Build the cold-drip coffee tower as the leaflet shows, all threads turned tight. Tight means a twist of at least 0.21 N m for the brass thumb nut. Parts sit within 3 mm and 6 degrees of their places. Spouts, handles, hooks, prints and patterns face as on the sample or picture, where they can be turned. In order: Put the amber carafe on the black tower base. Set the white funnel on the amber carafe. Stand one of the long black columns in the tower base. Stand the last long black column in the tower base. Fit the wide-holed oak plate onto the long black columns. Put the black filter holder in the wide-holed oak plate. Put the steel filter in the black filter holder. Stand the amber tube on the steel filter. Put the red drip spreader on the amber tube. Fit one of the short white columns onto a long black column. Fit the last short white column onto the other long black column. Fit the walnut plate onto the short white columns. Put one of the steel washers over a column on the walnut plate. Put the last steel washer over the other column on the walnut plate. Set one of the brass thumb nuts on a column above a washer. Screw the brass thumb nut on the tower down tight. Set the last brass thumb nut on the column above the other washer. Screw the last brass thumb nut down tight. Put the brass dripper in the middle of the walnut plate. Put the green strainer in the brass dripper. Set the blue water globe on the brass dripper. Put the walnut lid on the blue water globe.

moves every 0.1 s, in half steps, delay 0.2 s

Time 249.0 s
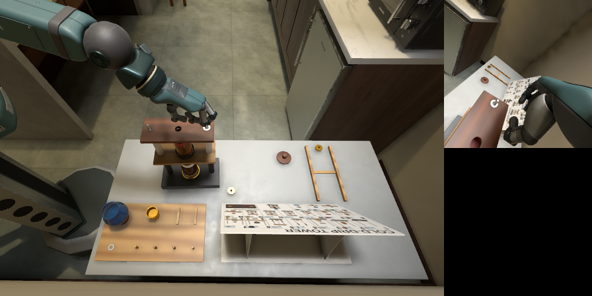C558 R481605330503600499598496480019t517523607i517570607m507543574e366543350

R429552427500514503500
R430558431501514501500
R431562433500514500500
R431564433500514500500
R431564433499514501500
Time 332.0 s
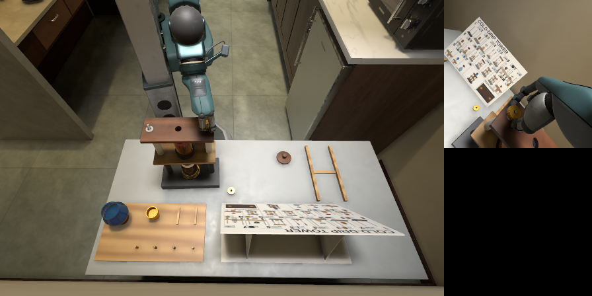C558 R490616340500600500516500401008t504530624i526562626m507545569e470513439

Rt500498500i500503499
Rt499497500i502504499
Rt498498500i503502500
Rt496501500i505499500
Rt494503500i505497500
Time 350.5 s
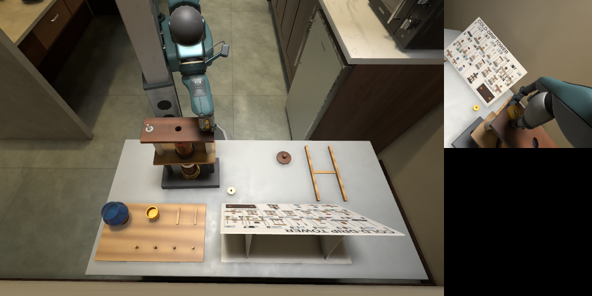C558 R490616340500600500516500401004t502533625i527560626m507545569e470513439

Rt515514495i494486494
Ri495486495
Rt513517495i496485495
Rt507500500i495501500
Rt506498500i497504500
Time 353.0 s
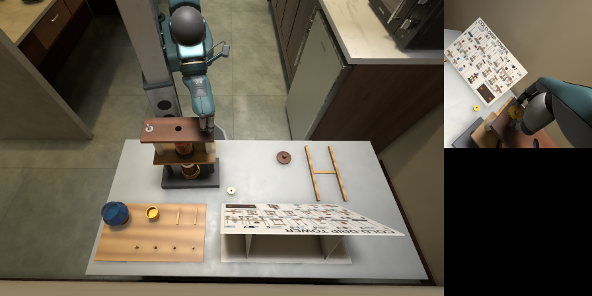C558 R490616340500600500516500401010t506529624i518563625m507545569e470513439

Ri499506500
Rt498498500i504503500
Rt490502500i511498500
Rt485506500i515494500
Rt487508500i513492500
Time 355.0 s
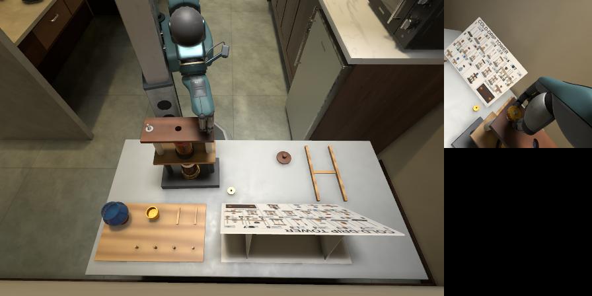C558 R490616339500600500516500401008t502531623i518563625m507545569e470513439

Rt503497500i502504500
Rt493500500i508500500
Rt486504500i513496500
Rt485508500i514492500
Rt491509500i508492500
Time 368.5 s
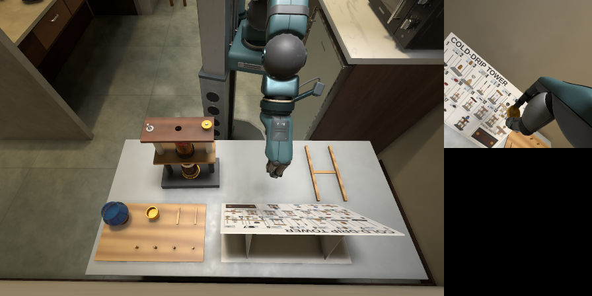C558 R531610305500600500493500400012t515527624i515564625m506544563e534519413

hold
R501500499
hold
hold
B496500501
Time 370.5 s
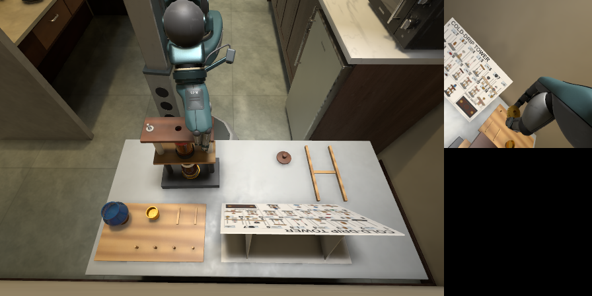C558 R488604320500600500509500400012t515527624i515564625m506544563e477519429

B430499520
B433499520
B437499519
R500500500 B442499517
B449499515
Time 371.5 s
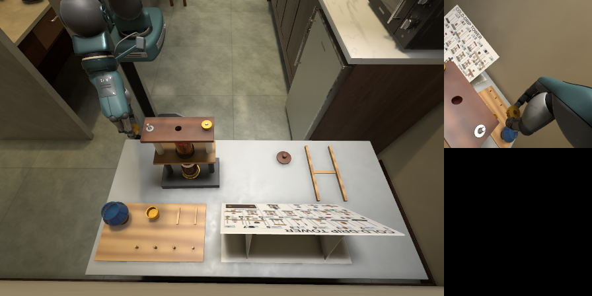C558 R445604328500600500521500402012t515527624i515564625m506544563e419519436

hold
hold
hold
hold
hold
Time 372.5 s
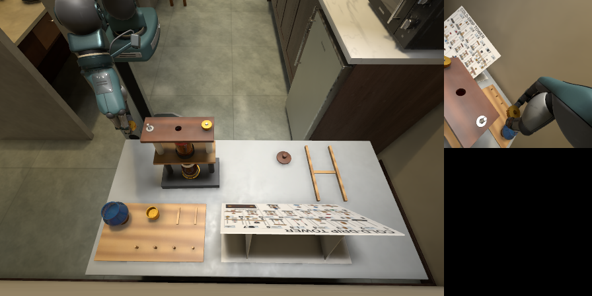C558 R444604332500600500524500403012t515527624i515564625m506544563e413518437

R527500530500494500500
R513500516
hold
hold
hold
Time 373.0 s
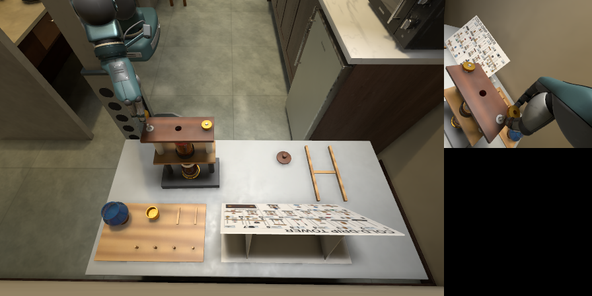C558 R450604340500600500530500404012t515527624i515564625m506544563e414516443

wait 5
R500514500
R501528499
R501530499
R500522500
R499512501
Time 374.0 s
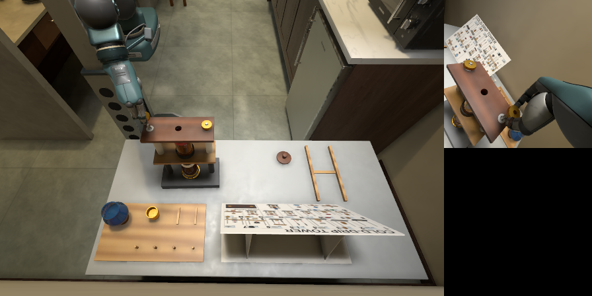C558 R450607339500600500530500404012t515527624i515564625m506544563e414516442

R500506500
hold
hold
hold
R500502500
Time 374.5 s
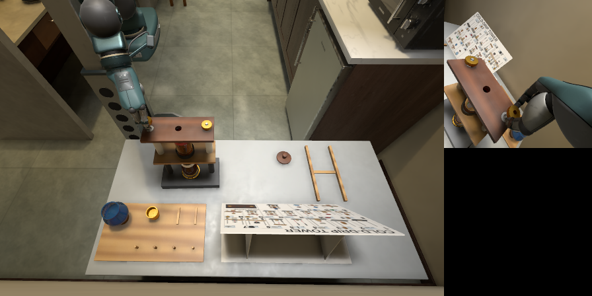C558 R450611339500600500530500404012t515527624i515564625m506544563e415517440

R500506500
R500510500
R500510500
R499510501
R499510501
R500510500
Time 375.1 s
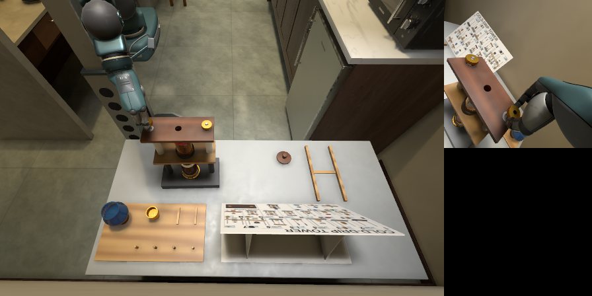C558 R450612339500600500530500404012t515527624i515564625m506544563e415517440

R500510500
R500510500
R500508500
R500506500
R500500500500500500500
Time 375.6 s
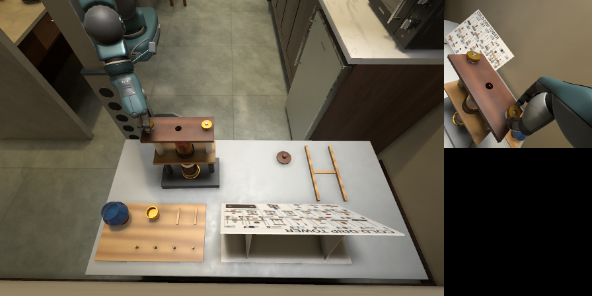C558 R450615339500600500530500404012t515528624i515565625m506544563e415518439

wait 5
Rt500508498i501492498
Rt500502499i500498499m500500501
Rt500496500i500504500m500500502
Rt498496500i502504500m500500503
Rt493498500i508502500m500500503
Rt486503500i513497500m500500503
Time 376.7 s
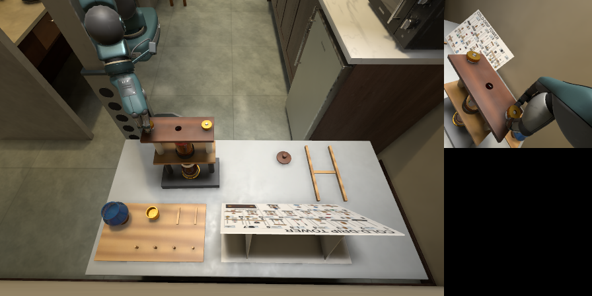C558 R450615339500600499530499404015t515525624i515567625m506544564e415518439

Rt485507500i515493500
Rt490508500i510492500
Rt497509500i502492499m500500501
Rt504509500i496491499
Rt507509499i494491498m500500501
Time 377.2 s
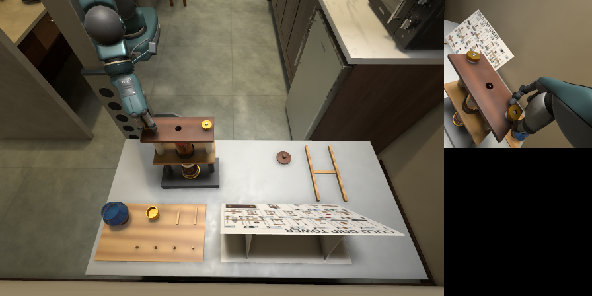C558 R450615339500600499530499404008t499530624i532562625m506544567e415518439

Rt507505500i495494499
Rt507504500m500500501
Rt508504500i495495498
Rt510504499i494495497
Rt511504498i493496497
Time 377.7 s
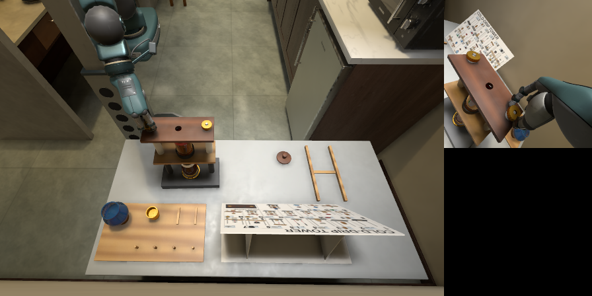C558 R450615339500600499530499404004t501533624i528560626m506544568e415518439

Rt512505498i493495497
Rt512506498i493494498m500500501
Rt511507498i494493498
hold
Rt504500500i497500500
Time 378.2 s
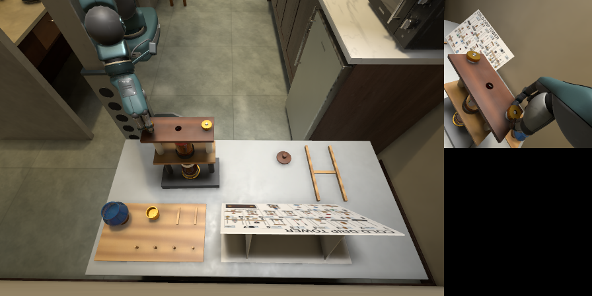C558 R450615339500600499530499405012t508528624i520565626m506544569e415518439

Rt502497500i499503500
Ri500504500
Rt495498499i505502499
Rt489501500i511499500
Rt485506500i515494500
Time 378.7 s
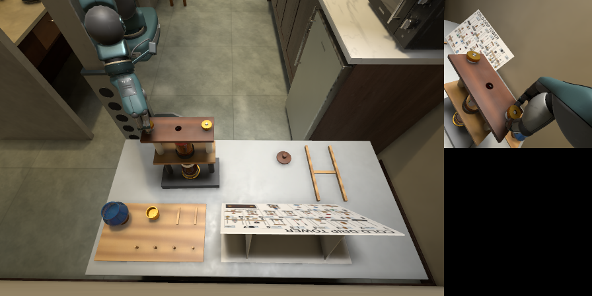C558 R450615339500600499530499404017t515524624i515568626m506544570e415518439

Rt487508500i513493500
Rt494509499i505492499
Rt502509500i498491499
Rt506509499i494491498
Rt508506500
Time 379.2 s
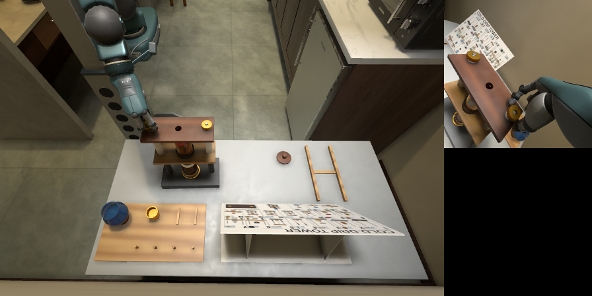C558 R450615339500600499530499404006t498532624i531561625m506544570e415518439

hold
Rt508504500i495494498
Rt509504499i494495498
Rt510504499i493496498
Rt512504499i493495498
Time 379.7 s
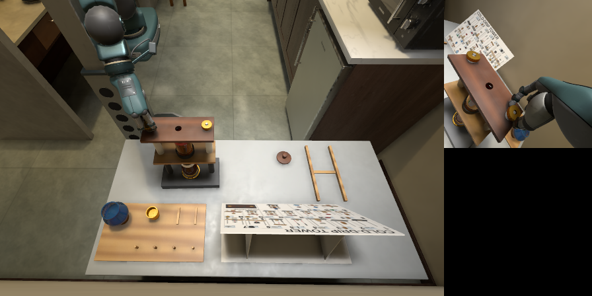C558 R450615339500600499530499404004t501533624i528560626m506544570e415518439

Rt512506498i493494497
Rt512507498i494493497
Ri496492498
Rt505501500i496500500
Rt503498500i498502500
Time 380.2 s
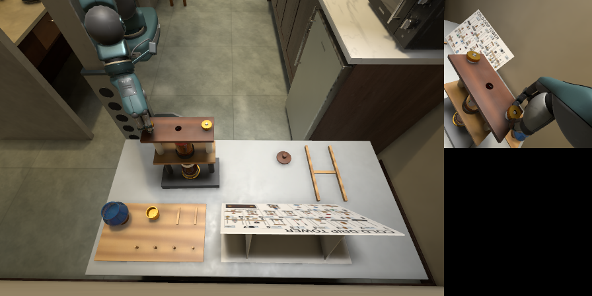C558 R450615339500600499530499405013t510527624i518565626m506544570e415518439

Rt502496499i499504499
Rt498497499i503502499
Rt492500500i509500500
Rt486504500i514496500
Rt485508500i514493500
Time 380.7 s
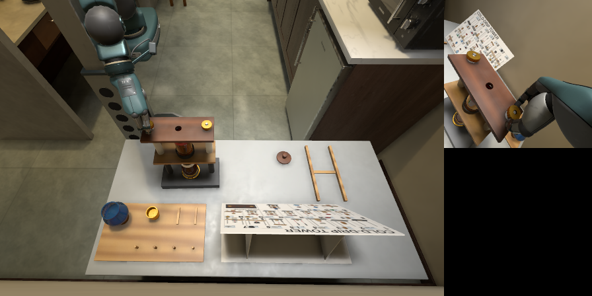C558 R450615339500600499530499404018t515524624i516568625m506544570e415518439

Rt491509500i508492500
Rt499509500i501492499
Rt505509500i495491499
Rt507509499i494491498
Rt507505500i495494499
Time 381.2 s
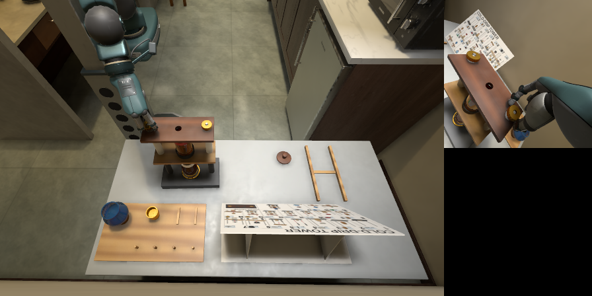C558 R450615339500600499530499404005t499532624i531560625m506544570e415518439

Rt508504500i496494498
Rt509504499i495495497
Rt510504499i494495498
Rt511504498i493495497
Rt512505499i493495498
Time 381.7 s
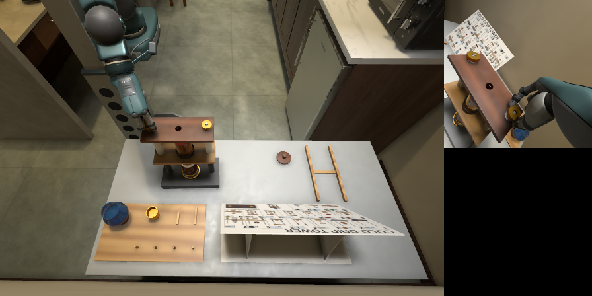C558 R450615339500600499530499404005t502532624i528560626m506544570e415518439

Rt511506498i493494497
Rt510508498i494493498
Rt509509498
Rt504499500i498501500
Rt502497500i499504500
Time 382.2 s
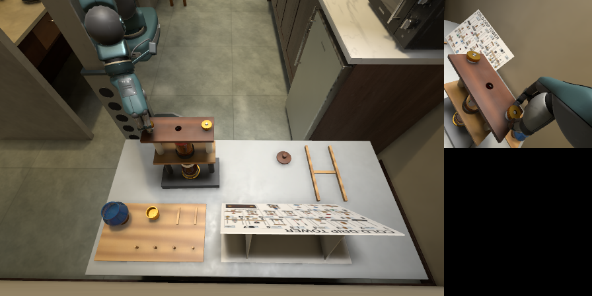C558 R450615339500600499530499405013t511527624i517565626m506544570e415518439

Rt499497500i501503500
Rt494499499i506501499
Rt488502500i512498500
Rt485506500i515494500
Rt488508500i511493500
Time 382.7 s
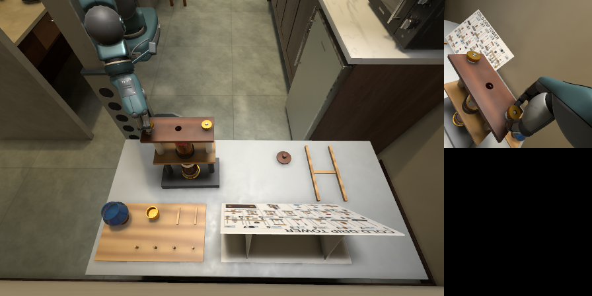C558 R450615339500600499530499404017t513524624i517568626m506544570e415518439

Rt496509499i504492499
Rt503509499i497491498
Rt507509499i495491498
Rt507505500i495493499
Rt507505500
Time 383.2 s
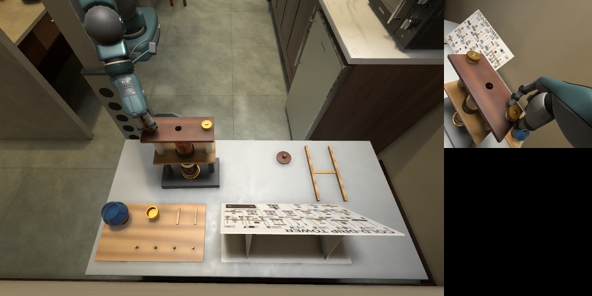C558 R450615339500600499530499404004t499533624i530560625m506544570e415518439

Rt508504500i495494498
R500502500t509504499i494495497
Rt511504499i493496497
Rt512505499i493495498
Rt512506498i493494498
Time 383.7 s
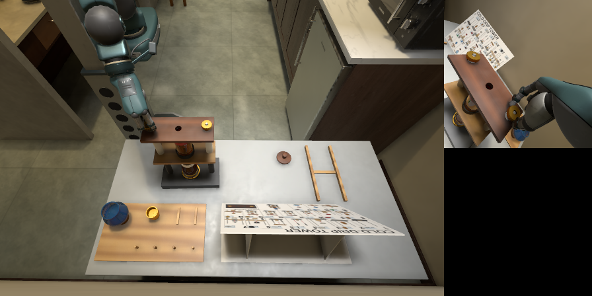C558 R450615339500600499530499404006t502531624i527561626m506544570e415518439

Rt511507498i494493498
Rt510508498
Rt506500500i497500500
Rt504498500i499503500
Rt502497499i499504499
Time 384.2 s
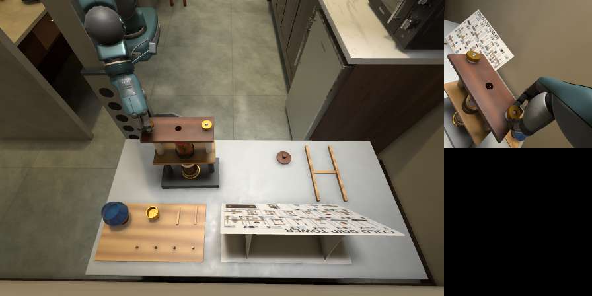C558 R450615339500600499530499405014t511526624i516565626m506544570e415518439

Rt497498499i503502499
Rt490501500i509499500
Rt485505500i514495500
Rt486508500i514493500
Rt493509500i508492500
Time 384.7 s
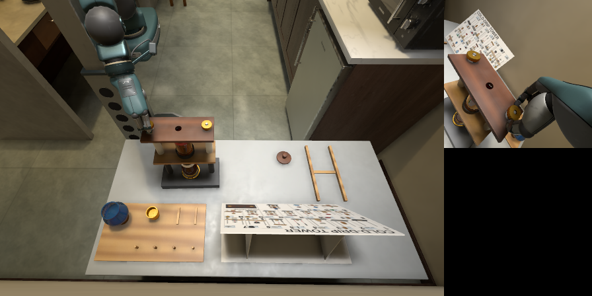C558 R450615339500600499530499404018t511523624i519569625m506544570e415518439

Rt501509500i500492499
Rt506510499i495491498
Rt508506500i494493498
hold
Rt508505500i495494498
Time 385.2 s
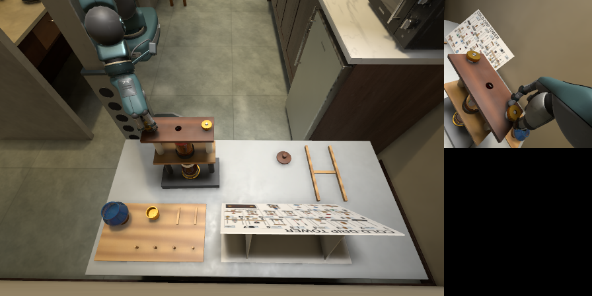C558 R450615339500600499530499404004t499533624i530560625m506544570e415518439

Rt509504499i495494498
Rt510504499i493495498
Rt512505499i493495498
Rt512506498i493494497
Rt512507498i494493497
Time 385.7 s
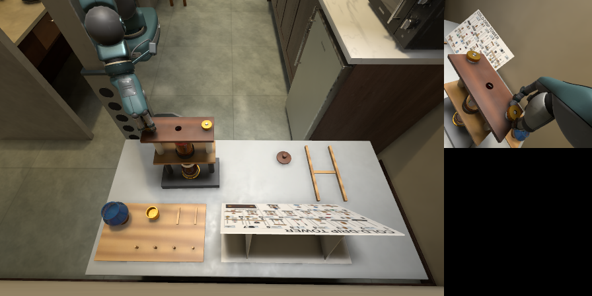C558 R450615339500600499530499405008t503530624i526562626m506544570e415518439

Rt511508498i495492498
Rt506501500i496499500
Rt504499500i498501500
Rt502496499i499503499
Rt500497499i502502499
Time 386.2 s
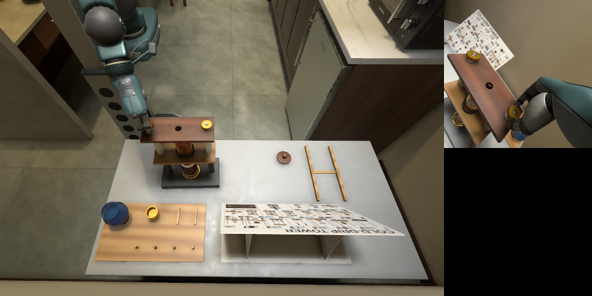C558 R450615339500600499530499404014t513526625i516566626m506544570e415518439

Rt493500499i507500499
Rt487504500i513497500
Rt485507500i515493500
Rt490508500i510493500
Rt497509500i502492499
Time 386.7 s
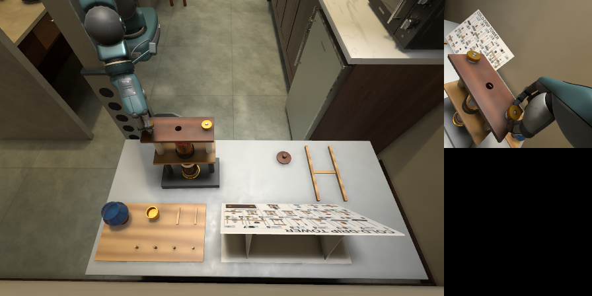C558 R450615339500600499530499404017t508524624i522568625m506544570e415518439

Rt504509500i496491499
Rt507509499i494491498
Rt508506500i495493499
Rt508505500i495494498
Rt509504500i495495498
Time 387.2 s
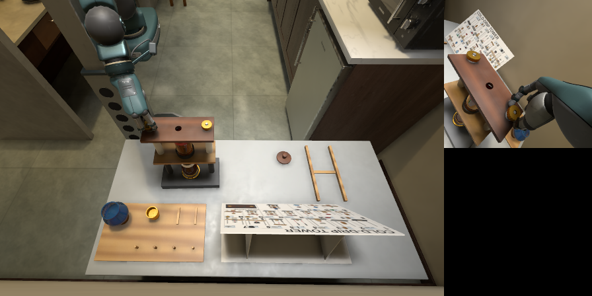C558 R450615339500600499530499404004t500533624i530560625m506544570e415518439

Rt509504499i494495497
Rt510505498i493495497
Rt511505498i493494497
Rt511506498i493494498
Rt510507498i495493498
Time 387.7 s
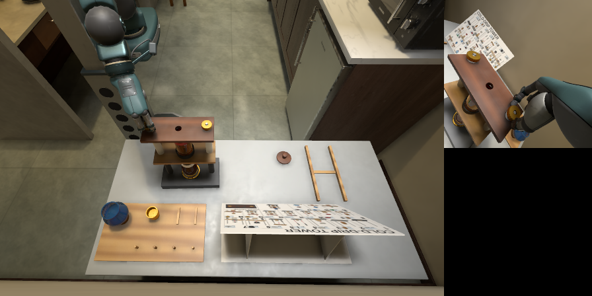C558 R450615339500600499530499405009t504530624i524563626m506544570e415518439

Rt508508498
Rt504499500i498500500
Rt503496500i499503500
Rt501496500i500504500
Rt496498500i505502500
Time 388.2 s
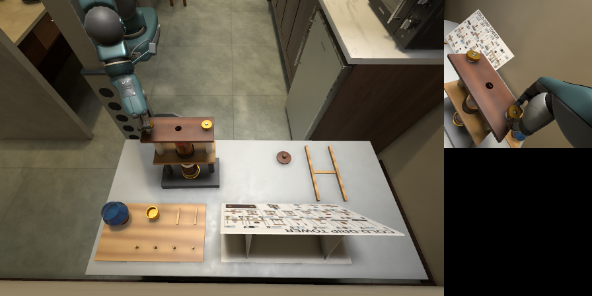C558 R450615339500600499530499404014t514526624i516566626m506544570e415518439

Rt489502500i511499500
Rt484506500i514494500
Rt486508500i512493500
Rt494509499i505492499
Rt502509499i498492498
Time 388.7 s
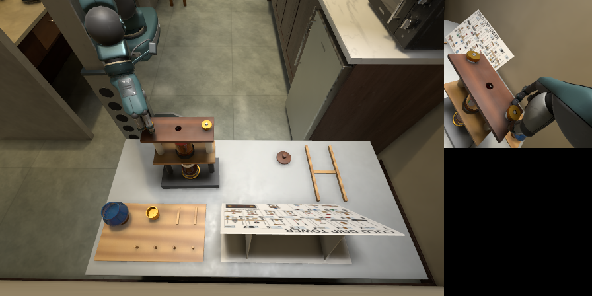C558 R450615339500600499530499404015t505525625i526567626m506544570e415518439

Rt507510499i495491498
Rt508505500i495493499
Ri496494499
Rt508504500i495495498
Rt509504499i495495497
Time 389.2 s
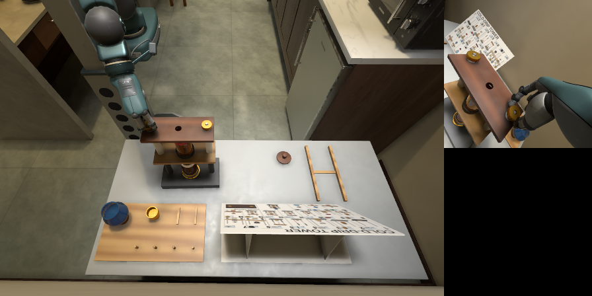C558 R450615339500600499530499404003t500534624i529559625m506544570e415518439

Rt510504499i493496498
Rt511504499i493495498
Rt512505499i493495498
Rt511506498i494494498
Rt510508498
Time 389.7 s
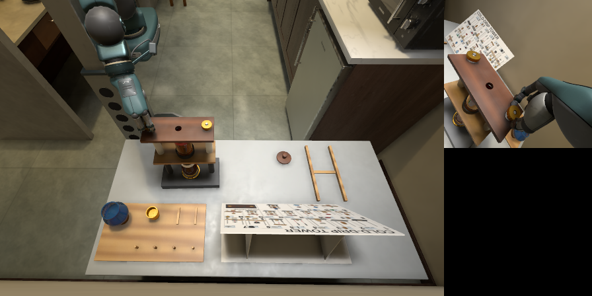C558 R450615339500600499530499405009t505530624i523563626m506544570e415518439

Rt505500499i496500499
Rt503497500i498503500
Rt502496500i499504500
Rt499497500i503503500
Rt492500500i509500500
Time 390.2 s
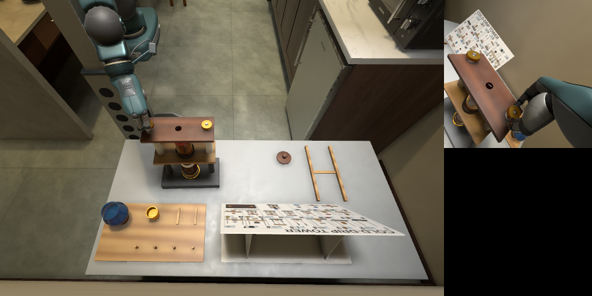C558 R450615339500600499530499405014t514526624i515566625m506544570e415518439

Rt486504500i514496500
Rt485508500i514493500
Rt491508499i508492499
Rt499509499i501492499
Rt505509499i495491498
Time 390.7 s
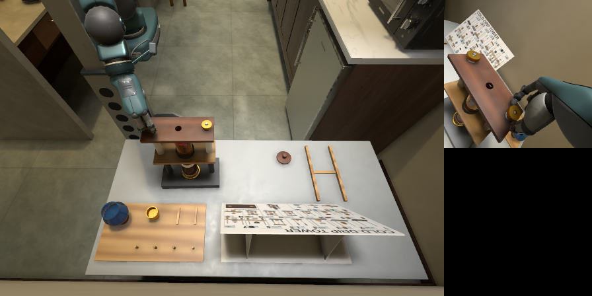C558 R450615339500600499530499404013t502526625i529565626m506544570e415518439

Rt507509499i494491498
Rt507505500i495494499
Rt507504500
Rt508503500i495495498
Rt509504499i494496497
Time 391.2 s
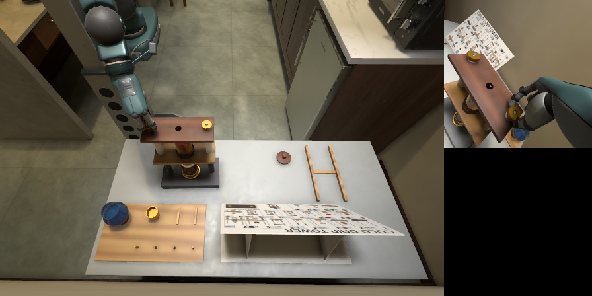C558 R450615339500600499530499404003t501534624i529559625m506544570e415518439

Rt511504499i493496498
Rt512505499i493495498
Rt511506498i493494498
Rt510507498i494493498
Rt508508498
